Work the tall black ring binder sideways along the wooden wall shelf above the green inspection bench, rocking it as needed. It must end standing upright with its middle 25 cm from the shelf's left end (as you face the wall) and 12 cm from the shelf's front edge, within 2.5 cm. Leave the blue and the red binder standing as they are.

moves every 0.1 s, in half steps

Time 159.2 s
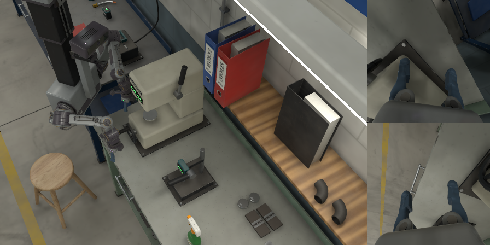C553 R408979553500600500537500593072e352904558 L418979638500600500537500593072e400895691

hold
R500498500 L500498500
R500494500e500494500 L500494500e500494500
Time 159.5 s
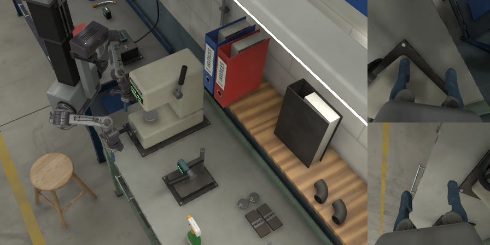C553 R408979553500600500537500593072e352904558 L418979638500600500537500593072e400895691

R500486500e500486500 L500486500e500486500
R500476500e500476500 L500478500e500476500
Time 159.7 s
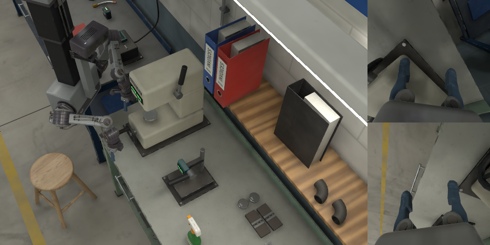C553 R408978553500600500537500593072e352903558 L418978638500600500537500593072e400894691

R500468500e500468500 L500468500e500468500
R500460500e500460500 L500460500e500458500
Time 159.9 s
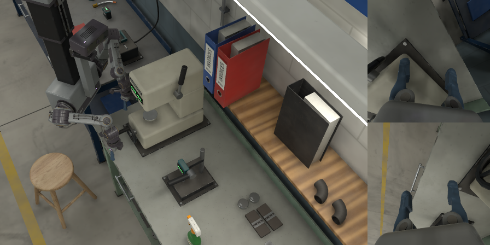C553 R408975553500600500537500593072e352901558 L418975638500600500537500593072e399892691

R500452500e500452500 L500452500e500452500
R500444500e500446500 L500444500e498446501
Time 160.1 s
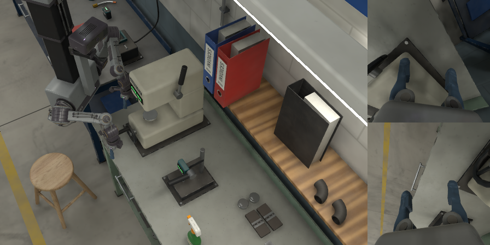C553 R408971554500600500537500593072e352898558 L418971638500600500537500593072e399888691

R500436500e499442503 L500436500e497442502
R500434500e498440504 L500434500e497440502
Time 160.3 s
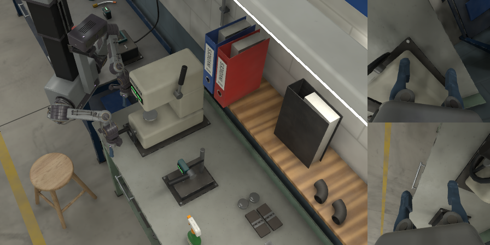C553 R408966553500600500537500593072e351893558 L418966638500600500537500593072e399884691

R500436500e499440503 L500436500e497442502
R500440500e499442503 L500440500e500444500
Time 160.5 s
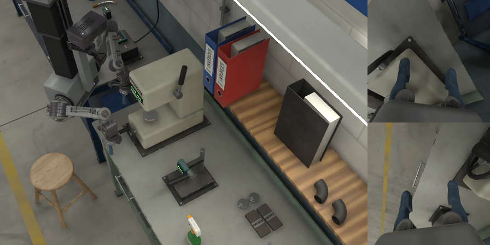C553 R408961554500600500537500593072e351888559 L418961638500600500537500593072e399879691

R500444500e500444500 L500444500e500444500
R500444500e500444500 L500444500e502444499
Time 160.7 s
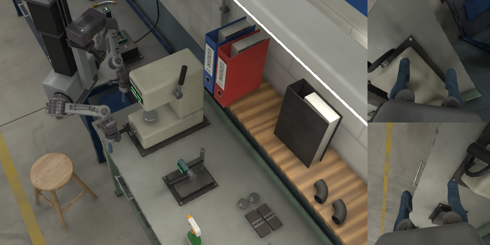C553 R408956554500600500537500593072e351884559 L418956638500600500537500593072e399875691

R500444500e500444500 L500444500e500444500
R500444500e500444500 L500442500e500444500
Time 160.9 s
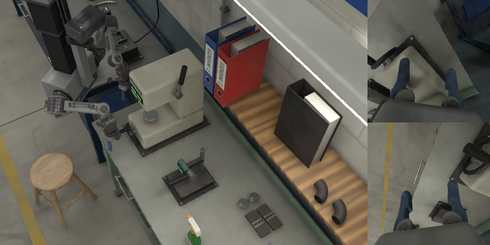C553 R408952554500600500537500593072e351879559 L418952638500600500537500593072e399870691

R500446500e500444500 L500444500e500444500
R500444500e500444500 L500444500e500444500
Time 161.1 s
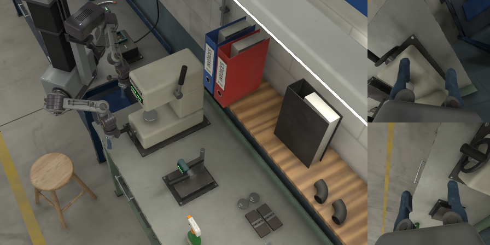C553 R408947554500600500537500593072e351875559 L418947638500600500537500593072e399866691

R500444500e500444500 L500446500e500444500
R500444500e500444500 L500446500e502444499
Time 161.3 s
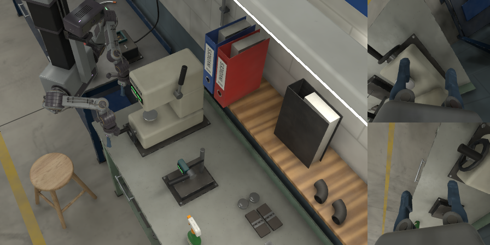C553 R408943554500600500537500593072e351870559 L418943638500600500537500593072e399861691

R500442500e500442500 L500442500e500442500
R500444500e500442500 L500442500e500442500
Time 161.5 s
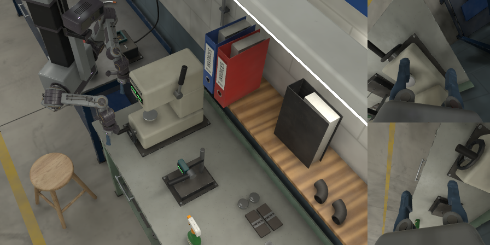C553 R408938554500600500537500593072e351866559 L418938638500600500537500593072e399857691

R500444500e502444499 L500444500e500442500
R500442500e500442500 L500442500e500442500
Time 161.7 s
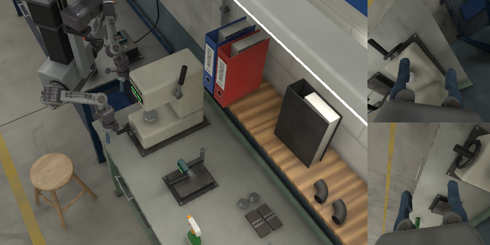C553 R408934554500600500537500593072e351861559 L418934638500600500537500593072e399852691

R500442500e500442500 L500442500e500442500
R500442500e500442500 L500442500e500442500
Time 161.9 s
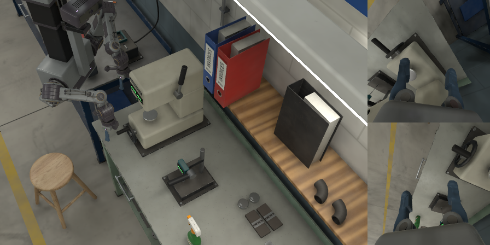C553 R408929554500600500537500593072e351857559 L418929638500600500537500593072e399848691

R500442500e500442500 L500442500e500442500
R500442500e500442500 L500442500e500442500
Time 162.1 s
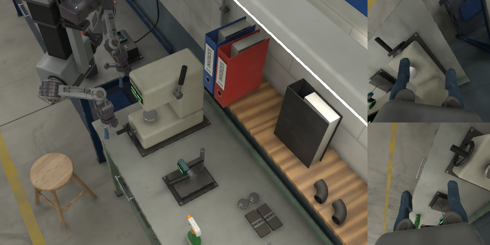C553 R408925554500600500537500593072e351852559 L418925638500600500537500593072e399843691

R500444500e500442500 L500444500e502442499
R500442500e500442500 L500442500e500442500
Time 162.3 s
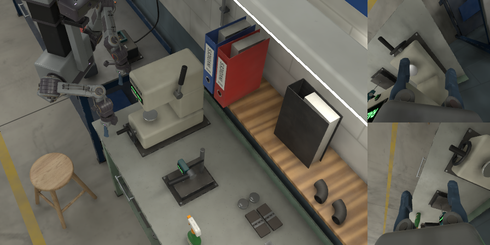C553 R408920554500600500537500593072e351847559 L418920638500600500537500593072e399839691

R500444500e500444500 L500444500e502442499
R500442500e500442500 L500442500e500442500
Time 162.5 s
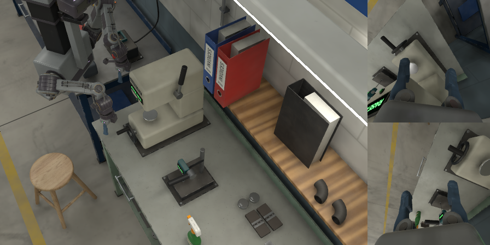C553 R408916554500600500537500593072e351843559 L418916638500600500537500593072e399834691

R500440500e500442500 L500440500e500442500
R500442500e500442500 L500444500e500442500
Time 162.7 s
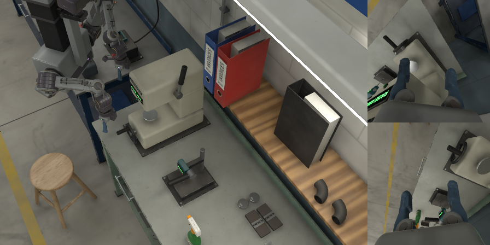C553 R408911554500600500537500593072e351838559 L418911638500600500537500593072e399829691

R500444500e500442500 L500444500e500442500
R500444500e502444499 L500444500e502442499
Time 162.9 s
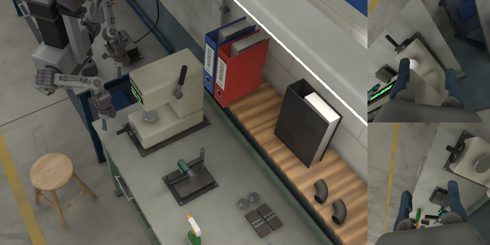C553 R408906554500600500537500593072e351834559 L418907638500600500537500593072e399825691

R500442500e500442500 L500442500e500442500
R500442500e500442500 L500442500e500442500
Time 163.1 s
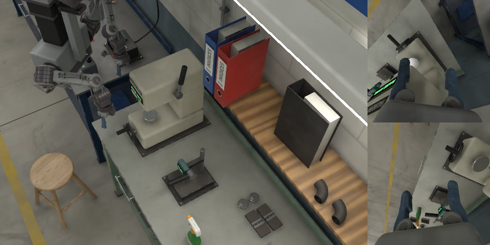C553 R408902554500600500537500593072e351829559 L418902638500600500537500593072e399820691

R500442500e500442500 L500442500e500442500
R500440500e500442500 L500440500e500442500
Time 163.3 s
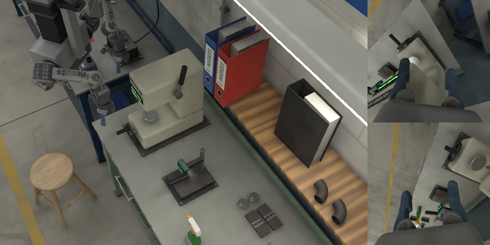C553 R408897554500600500537500593072e351825559 L418897638500600500537500593072e399816691

R500442500e500442500 L500442500e500442500
R500442500e500442500 L500442500e500442500
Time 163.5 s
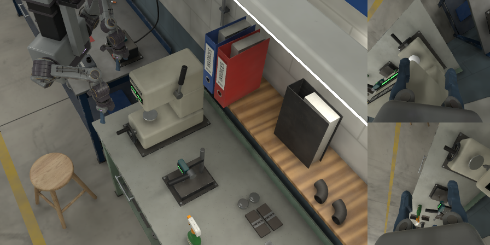C553 R408893554500600500537500593072e351820559 L418893638500600500537500593072e399811691

R500444500e500442500 L500442500e500442500
R500444500e500442500 L500444500e500442500
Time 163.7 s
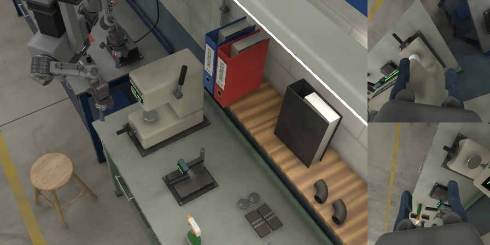C553 R408888554500600500537500593072e351815559 L418888638500600500537500593072e399807691

R500448500e502444499 L500448500e502444499
R500454500e502448496 L500454500e504446495
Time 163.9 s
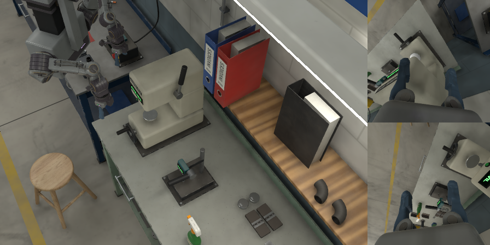C553 R408884554500600500537500593072e351811559 L418884638500600500537500593072e399802691

R500462500e502454496 L500462500e505454497
R500470500e502466496 L500470500e503464498
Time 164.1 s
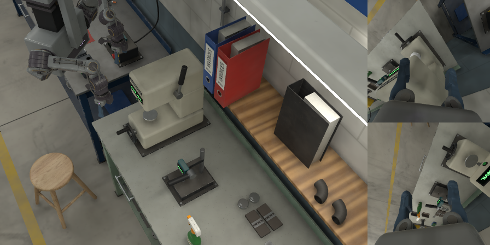C553 R408881554500600500537500593072e352807558 L418881638500600500537500593072e399798691

R500478500e502478499 L500480500e502476499
L500488500
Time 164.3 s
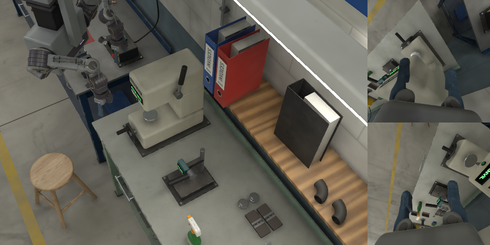C553 R408879554500600500537500593072e352805558 L418879638500600500537500593072e400796691

hold
hold
hold
